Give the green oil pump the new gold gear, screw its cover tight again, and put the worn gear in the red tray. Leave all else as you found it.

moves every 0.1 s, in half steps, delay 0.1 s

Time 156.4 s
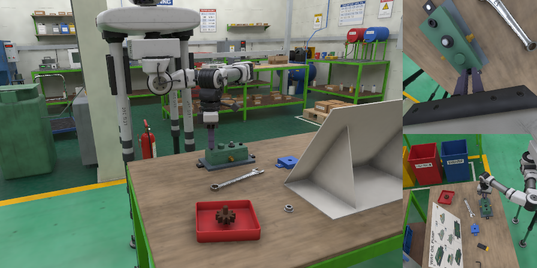C519 R503590474500600500485500401011e543535556

R502502500502620500500
R502502500501620498500
R502502500500620498500
R502502500500620500500
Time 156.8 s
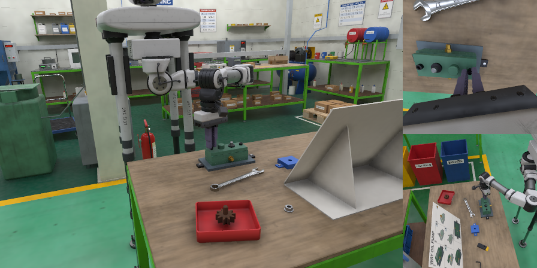C519 R504590474500600500415500448011e543538556

R500502500500614500510e501518498
R500502500500576500509
R500502500500536500500
hold
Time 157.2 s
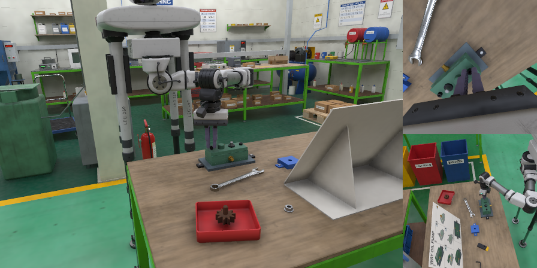C519 R504590474500600500402500520011e543541556

hold
hold
hold
hold
R500498500500452500500
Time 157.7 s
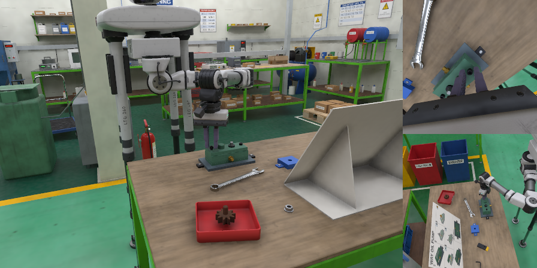C519 R504590474500600500403500525020e543541556

R502498500500402500500
R502498500500380500500
R500500500500380500500
R498500500500380500500
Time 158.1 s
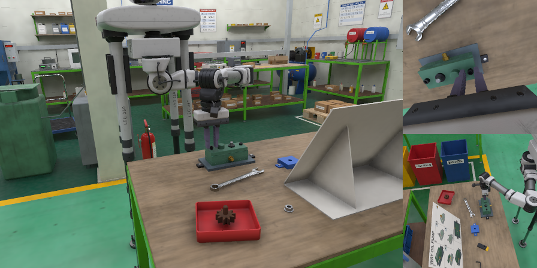C519 R504590474500600500409500460020e543539556

R500500500500380500500
R500500500500378500500
R500500500500378500500
R500500500500380500500
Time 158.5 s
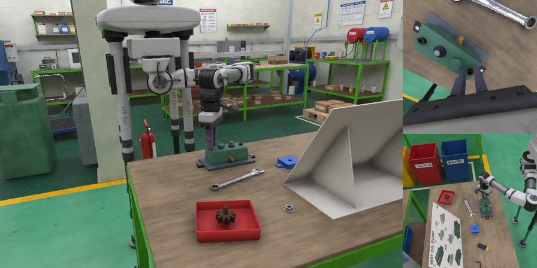C519 R504590474500600500473500404020e543535556

R500500500498380500500e499492504
R500500500498380500500
R500500500500380500500
R500500500500378500500
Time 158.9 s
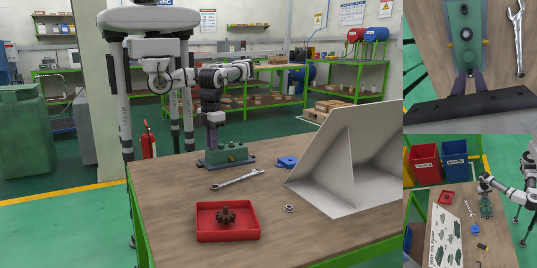C519 R504590474500600500556500417020e542533557

R500500500500378500500
R500500500500380500500
R500500500500380500500
R500500500500380500500
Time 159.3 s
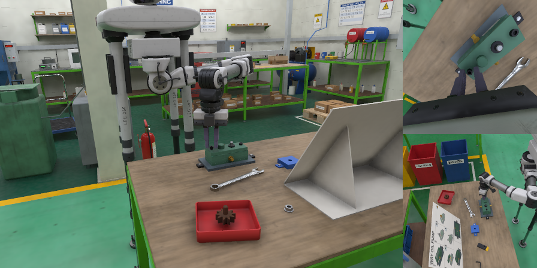C519 R504590474500600500600500491020e542528556

R500500500498380500500
R500500500498378499500
R500498500500378500500
R500498500500380500500e493478498
